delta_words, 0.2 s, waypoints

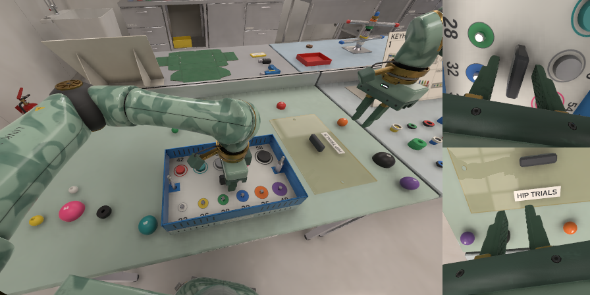R 406 295 356, 1 100 0, -31 1 95, 24. L 23 396 221, 0 100 0, -19 0 98, 44. Base. Camera 456, 0 76 65, 100 0 0

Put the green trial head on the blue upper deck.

R right 0 L left 1 up 12 away 1 B500500500
